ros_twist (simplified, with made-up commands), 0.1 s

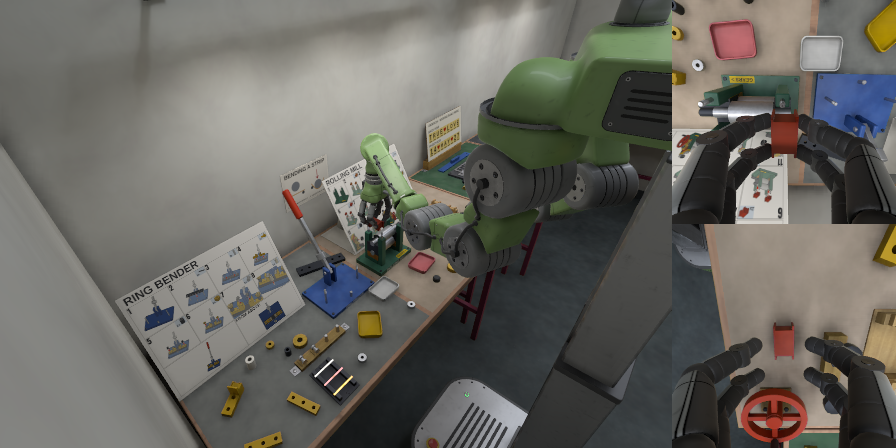R 341 -421 66, 0 0 -100, 100 3 0, 43, tips 19 -29 146, 18 30 146, -18 29 146, -18 -30 146. L 529 -11 194, -1 1 -100, 1 100 1, 21, tips 18 19 145, 18 -18 146, -18 -18 146, -18 19 146. Base. Camera -61 698 841, 61 -55 -58, -71 -71 -7

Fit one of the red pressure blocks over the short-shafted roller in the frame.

right_twist: {linear: {x: 0.000, y: 0.000, z: 0.000}, angular: {x: 0.00, y: 0.00, z: 0.00}}
right_gripper: {position: 0.044}
right_thumb: {thumb_x: 0.000, thumb_y: 0.000, thumb_z: 0.000}
right_index: {index_x: 0.000, index_y: 0.000, index_z: 0.000}
right_middle: {middle_x: 0.000, middle_y: 0.000, middle_z: 0.000}
right_ring: {ring_x: 0.000, ring_y: 0.000, ring_z: 0.000}
left_twist: {linear: {x: -0.001, y: -0.010, z: -0.004}, angular: {x: 0.00, y: 0.00, z: 0.00}}
left_gripper: {position: 0.006}
left_thumb: {thumb_x: 0.000, thumb_y: 0.000, thumb_z: 0.000}
left_index: {index_x: 0.000, index_y: 0.000, index_z: 0.000}
left_middle: {middle_x: 0.000, middle_y: 0.000, middle_z: 0.000}
left_ring: {ring_x: 0.000, ring_y: 0.000, ring_z: 0.000}
cmd_vel: {linear: {x: 0.000, y: 0.000}, angular: {z: 0.00}}
